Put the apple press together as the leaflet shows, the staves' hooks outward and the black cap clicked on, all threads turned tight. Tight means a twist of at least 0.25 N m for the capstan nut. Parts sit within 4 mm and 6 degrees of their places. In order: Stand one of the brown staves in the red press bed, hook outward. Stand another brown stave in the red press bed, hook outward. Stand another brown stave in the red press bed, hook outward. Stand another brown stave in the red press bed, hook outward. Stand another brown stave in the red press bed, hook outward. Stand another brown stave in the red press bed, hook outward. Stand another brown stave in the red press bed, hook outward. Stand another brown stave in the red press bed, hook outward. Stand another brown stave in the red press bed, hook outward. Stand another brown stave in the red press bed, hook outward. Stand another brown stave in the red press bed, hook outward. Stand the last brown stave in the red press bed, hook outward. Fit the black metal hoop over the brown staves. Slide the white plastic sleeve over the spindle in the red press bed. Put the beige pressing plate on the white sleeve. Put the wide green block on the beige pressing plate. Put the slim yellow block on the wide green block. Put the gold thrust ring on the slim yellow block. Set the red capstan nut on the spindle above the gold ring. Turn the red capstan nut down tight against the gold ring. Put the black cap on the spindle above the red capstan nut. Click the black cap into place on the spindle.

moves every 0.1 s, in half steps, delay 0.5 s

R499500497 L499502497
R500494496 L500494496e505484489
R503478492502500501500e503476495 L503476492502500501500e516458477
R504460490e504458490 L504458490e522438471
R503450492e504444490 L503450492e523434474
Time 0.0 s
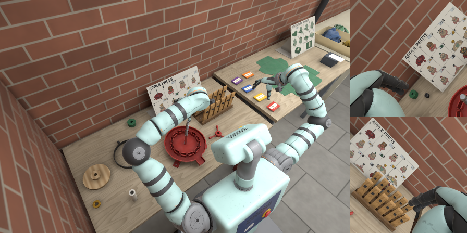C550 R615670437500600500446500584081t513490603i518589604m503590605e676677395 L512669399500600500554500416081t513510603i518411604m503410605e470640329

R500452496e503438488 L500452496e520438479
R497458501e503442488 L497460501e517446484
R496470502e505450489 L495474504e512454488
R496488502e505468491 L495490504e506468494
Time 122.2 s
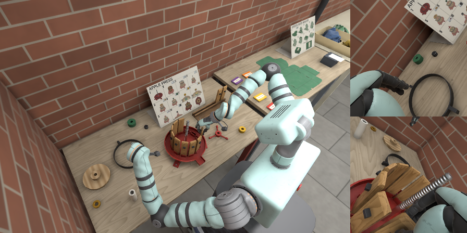C550 R542722410499600499401499513007t513528604i517547605m503547605e620644446 L460712366500600500543500410081t513510603i518411604m503410605e490722301

R501502499
hold
R501500499499500501500
R501494499499504504500
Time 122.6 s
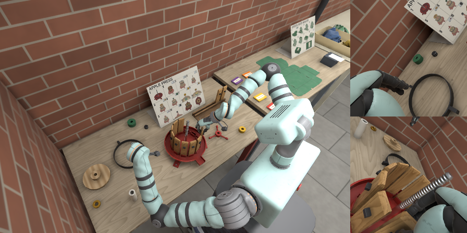C550 R542721411499600499401499512007t513528604i518547605m504548605e620644446 L459712366500600500543500410081t513510603i518411604m503410605e490722301

R501490501497508506500
hold
R501500499499504501500
hold
hold
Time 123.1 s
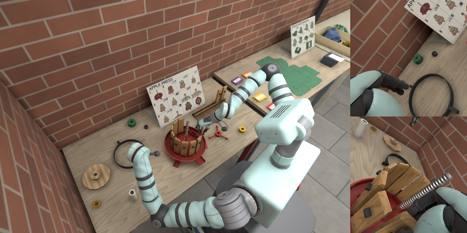C550 R542721410498600499401499513007t513528604i518547605m504548605e620644446 L459712366500600500543500410081t513510603i518411604m503410605e490722301

hold
R503502500
R503506500
R504510498503498500500
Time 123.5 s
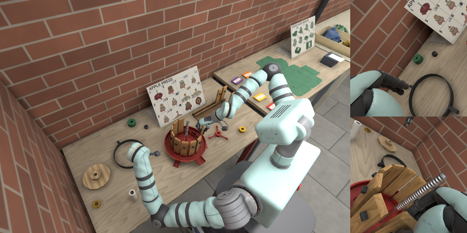C550 R542720411496600497402497517007t513528604i518547605m504548605e621645446 L460712366500600500543500410081t513510603i518411604m503410605e490722301

R503512497
R501512499500500500500
R501512499
R503512500
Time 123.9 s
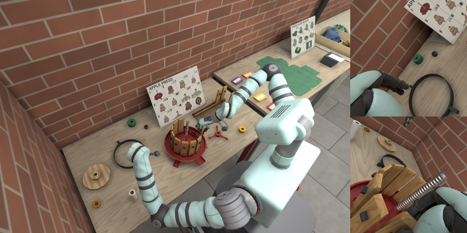C550 R542721411496600497402497517007t513528604i518547605m504548605e621645447 L460712366500600500543500410081t513510603i518411604m503410605e490722301

R503512500
R501512499
R501510499
R501510499
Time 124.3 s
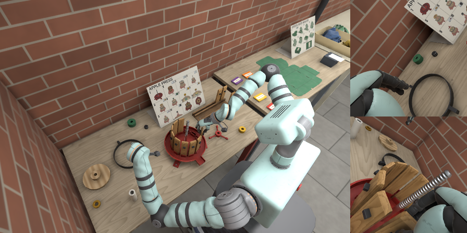C550 R542723411496600498401497517007t513528604i518547605m504548605e620647447 L460712366500600500543500410081t513510603i518411604m503410605e490722301

R501512499
R501512499
R503510500
R503508500t502510497
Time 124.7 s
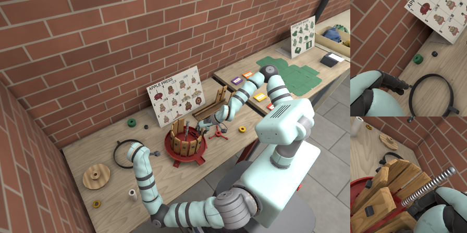C550 R542725411496600498401497516007t513528604i518547605m504548605e619649448 L460712366500600500543500410081t513510603i518411604m503410605e490722301

hold
R501500499
hold
hold
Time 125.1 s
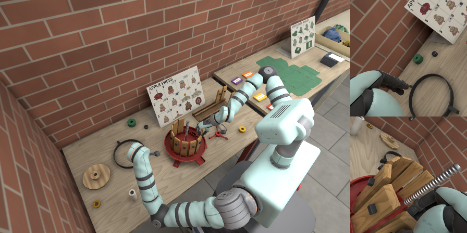C550 R542727411496600498401497516007t513528604i518547605m504548605e619651448 L460712366500600500543500410081t513510603i518411604m503410605e490722301

R503502500
hold
hold
Rt500507498i499495499m500497499
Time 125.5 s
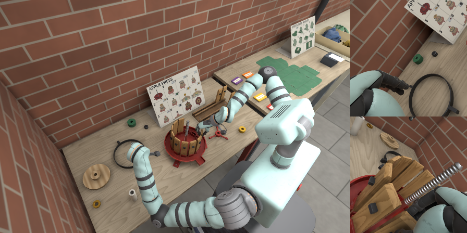C550 R542728411496600498401497517007t513528604i518547605m504548605e619651448 L460712366500600500543500410081t513510603i518411604m503410605e490722301

Rt500502500i500499500m500499500
Rt500499500i500501500m500501500
Rt500499500m500502500
Rt500498500i500502500m500502500
Rt500498500i500503500m500503500
Rt500494500i500508500m500508500
Ri500508500m500508500
Rt500497500
Rt500499500
hold
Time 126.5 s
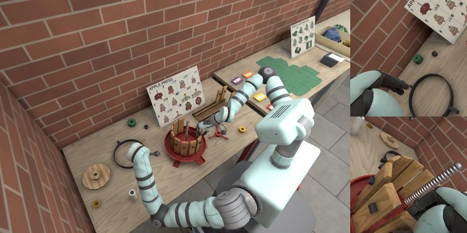C550 R542728411496600498401497517011t513526604i518549605m504550606e619651448 L460712366500600500543500410081t513510603i518411604m503410605e490722301

hold
hold
hold
R501496499
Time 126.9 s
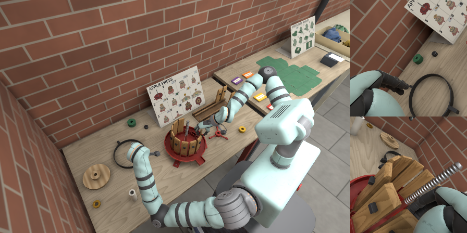C550 R542728411496600498401497517024t513521604i518557605m504558606e619651448 L460712366500600500543500410081t513510603i518411604m503410605e490722301

R501472499
R504452501
R509456511500504500500
R514470529500510500500
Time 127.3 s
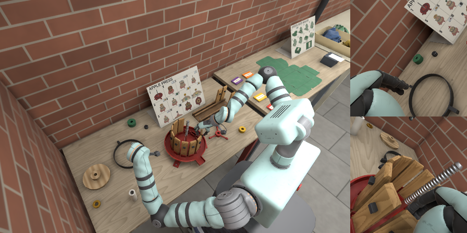C550 R542728411496600498401497517025t513521604i518558605m504558606e619651448 L460712366500600500543500410081t513510603i518411604m503410605e490722301

R527488560500516500500
R537500585501522499500
R543506598500522497500
R545508603501522499500e568502502
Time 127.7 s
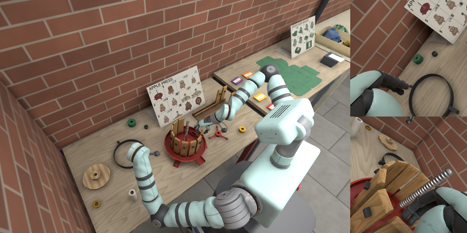C550 R542721411496600498402496517025t513521604i518558605m504558606e622645447 L459712366500600500543500410081t513510603i518411604m503410605e490722301

R546510604501522499500
R545510603501520499500
R546510604501518499500
R547508602501520499500
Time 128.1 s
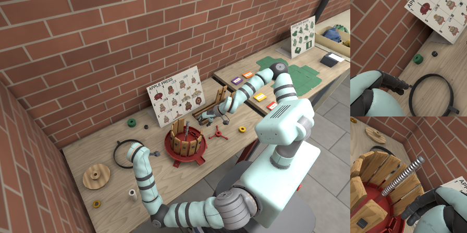C550 R548718426497600499405497530025t513521604i518558605m504558606e636645448 L460712366500600500543500410081t513510603i518411604m503410605e490722301

R546508601501520499500
R546508601501520499500
R546508601501520499500e517502496
R547508602501522499500
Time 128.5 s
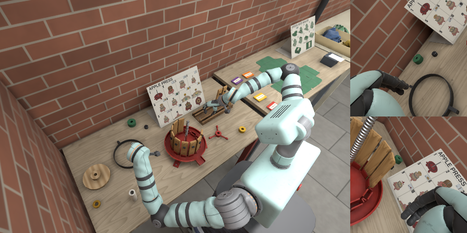C550 R558720449497600499410498544025t513521604i518558605m504558606e649647448 L460712366500600500543500410081t513510603i518411604m503410605e490722301

R545508603501522499500
R545508603501522499500
R546508601501524499500
R544508597501524499500
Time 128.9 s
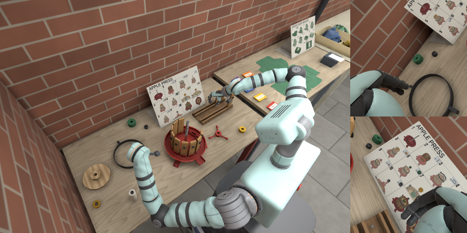C550 R568721472498600499418499557025t513521604i518558605m504558606e655649447 L460712366500600500543500410081t513510603i518411604m503410605e490722301

R537508585501522499500
R529508567501518499500
R519512542503512500500
R509516519503506500500
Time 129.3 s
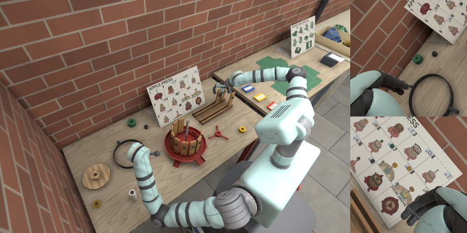C550 R578723495499600499429500570025t513521604i518558605m504558606e656652448 L460712366500600500543500410081t513510603i518411604m503410605e490722301

hold
hold
hold
R500502497
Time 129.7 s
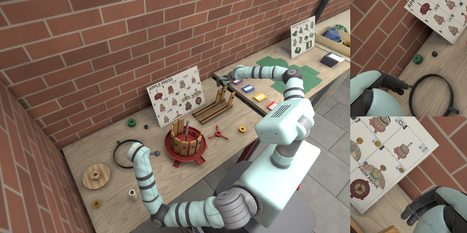C550 R586725512500600499440500580025t513521604i518558605m504558606e653655450 L460712366500600500543500410081t513510603i518411604m503410605e490722301

hold
R498502496e493492499
hold
hold
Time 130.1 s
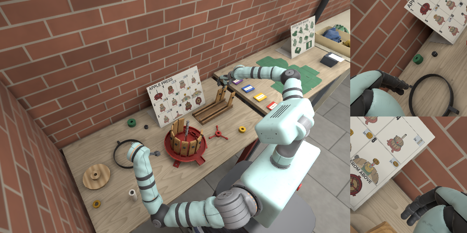C550 R586726514500600500441500581025t513521604i518558605m504558606e652656450 L460712366500600500543500410081t513510603i518411604m503410605e490722301

hold
R501520499
R501542499499502499500t500501500i500499500m500499500
R501548499t500505499i500496499m500498499
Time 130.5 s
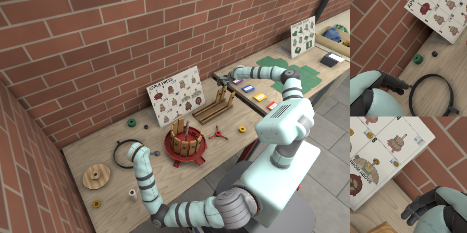C550 R586727514500600500441500581025t513521604i518558605m504558606e651655450 L460712366500600500543500410081t513510603i518411604m503410605e490722301

R501544499t500503500i500497500m500497500
R501528499t500504500i500495500m500495500
hold
Rt500503500i500495500m500495500
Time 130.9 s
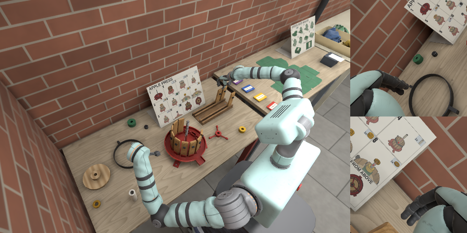C550 R586730514500600500441500581025t513521604i518558605m504558606e650657451 L460712366500600500543500410081t513510603i518411604m503410605e490722301

Rt500503500i500495500m500495500
Rt500504500i500495500m500495500
Ri500494500m500495500
Rt500499500i500499500
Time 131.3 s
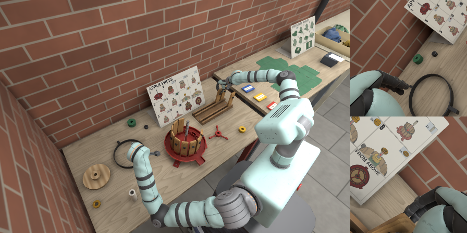C550 R586737514500600499442501581017t513525604i518553605m504554605e648659452 L460712366500600500543500410081t513510603i518411604m503410605e490722301

Rt500504499i499497499m500499499
Rt501509497i499495497m500499498
R500496497t501513496i499494497m500498498
R500474497
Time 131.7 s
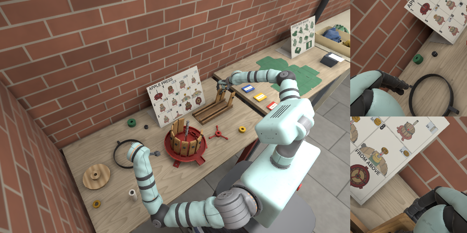C550 R586737514500600500442501581009t513527605i518549606m504549606e648659452 L460712366500600500543500410081t513510603i518411604m503410605e490722301

R500452494i500493498m500497499
R495450482501492501500
R484460464500484500500m500496499
R470472435500472500500
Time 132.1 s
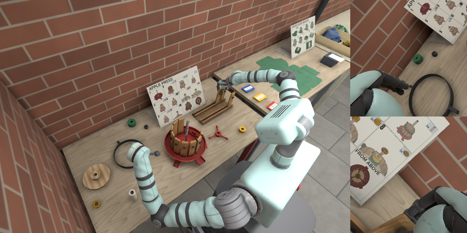C550 R586737514501600500442501581008t513528604i518547605m504548605e648659452 L460712366500600500543500410081t513510603i518411604m503410605e490722301

R454480407499460501500e517482491
R451486393499454501500e512484492
R448488388500454500500e508488494
R446486387500456500500e497490497
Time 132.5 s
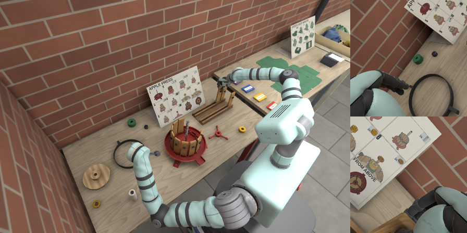C550 R585728511500600500438500579007t513529604i518548606m504548605e652655450 L460712366500600500543500410081t513510603i518411604m503410605e490722301

R446488387499456501500e490490499
R446488387499456501500
R446488387497456500500
R446486387497456500500
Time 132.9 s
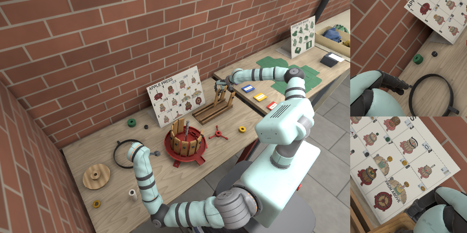C550 R575723491500600500418500557007t513528604i518547606m503548606e655652448 L460711366500600500543500410081t513510603i518411604m503410605e490722301

R448488385499456501500
R448488385499454501500e451488504
R446488387499454501500
R450490395499456501500
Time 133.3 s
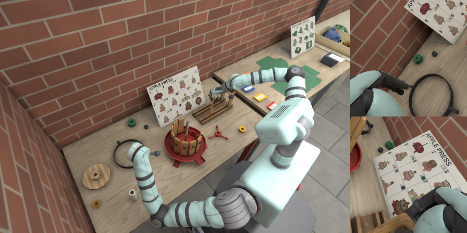C550 R563720467500600501404499528007t513528604i518547606m503548606e652650448 L460712366500600500543500410081t513510603i518411604m503410605e490722301

R454492405499460501500
R464494421497466500500
R473500440497474500500
R486514465499484501500
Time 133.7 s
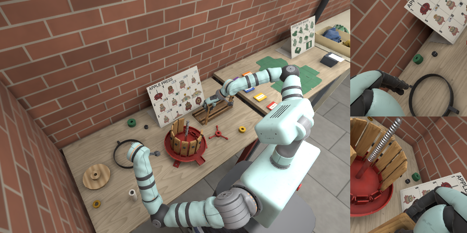C550 R551717443499600500400499494007t513528604i518547606m503548606e641648449 L460711366500600500543500410081t513510603i518411604m503410605e490722301

R496524486
R501520496
hold
hold
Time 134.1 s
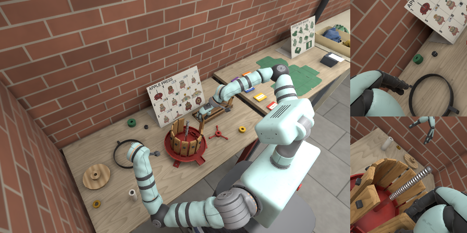C550 R542715424499600499406499467007t513528604i518547606m503548606e630649449 L459712366500600500543500410081t513510603i518411604m503410605e490722301

hold
hold
hold
R504500501
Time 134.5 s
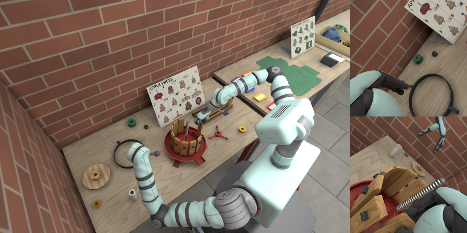C550 R541719421499600499407499462007t513528604i518547606m503548606e628651450 L460712366500600500543500410081t513510603i518411604m503410605e490722301

hold
hold
hold
R501504499
R501508499499504504500
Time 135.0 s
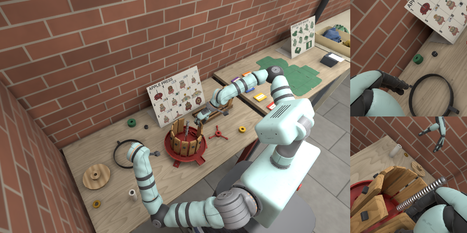C550 R541719421499600499407498462007t513528604i518547606m503548606e629651450 L460712366500600500543500410081t513510603i518411604m503410605e490722301

R501510499500504506500
R501510499500502503500
R501512499
R501512499e497500500
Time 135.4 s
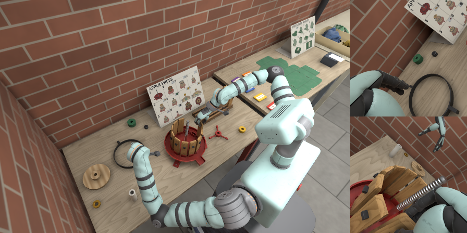C550 R541719421499600499407498462007t513528604i518547606m503548606e629651450 L460712366500600500543500410081t513510603i518411604m503410605e490722301

R501512499e497500500
R501512499e497500500
R503512500
R503510500t500510497m500496498
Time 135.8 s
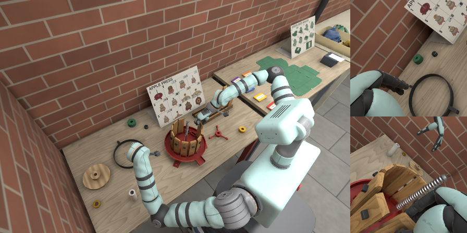C550 R541721421496600499407496464007t513528604i518547606m503548606e629652450 L460712366500600500543500410081t513510603i518411604m503410605e490722301

R501512499
R503512497
R503512497
R501512499
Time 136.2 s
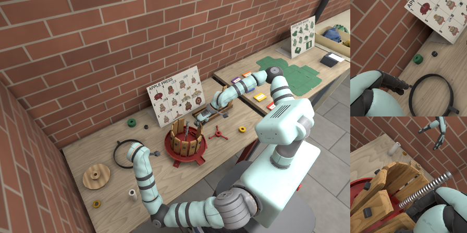C550 R541723421496600499407496464007t513528604i518547606m503548606e628652450 L460712366500600500543500410081t513510603i518411604m503410605e490722301

R501508499
R501504499
hold
hold
